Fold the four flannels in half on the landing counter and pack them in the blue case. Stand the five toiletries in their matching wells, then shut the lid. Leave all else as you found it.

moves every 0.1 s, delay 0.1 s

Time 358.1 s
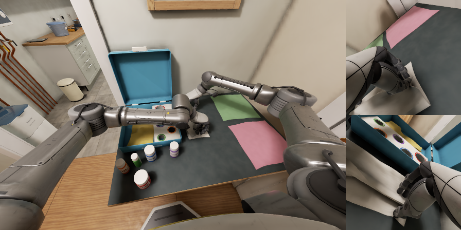C547 R524633387497600500401497483033t512511636i525560635m507560635r488560632e603570328 L534633343502600501401502484001t517458634i525441633m506440632r489450624e423577317 E488546

Lm500507497
Li499508497m500507497
Lm500507496
hold
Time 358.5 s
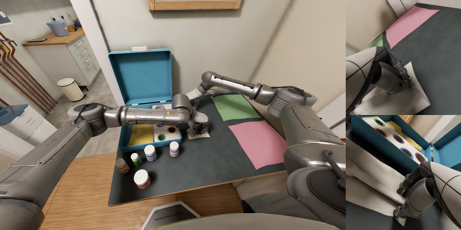C547 R524633387497600500401497483032t512512636i525560635m507560635r488560632e603570328 L534633343502600501401502484000t517459634i524444633m506443631r489450624e423577317 E488546

hold
Li499507497
Lm499506497
hold
Rt503519499
Li498506497
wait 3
Rt503519499
Rt503518498i500498500m500497500r500496500 Lt501494498i501495502m500493504r500489508
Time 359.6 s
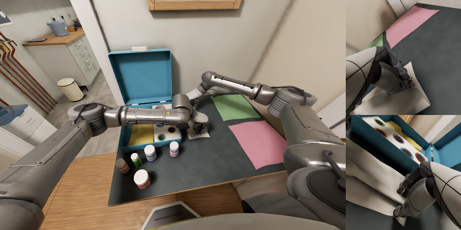C547 R524632387497600500401497483031t512513636i525560635m507560635r488560632e603570328 L534633343502600501401502484000t517460634i524445632m506444631r489450624e423577317 E488546

Ri500495500m500495500r500494500 Lt501486496i500499501m500496504r500492508
Rm500495500r500494500 Lt502479492i499504499m500499502
Rt503516499i499495500m500495500r500494500 Lt502480493m500503499
Ri499495499m500495500 Lt502481492i499508497m500504498
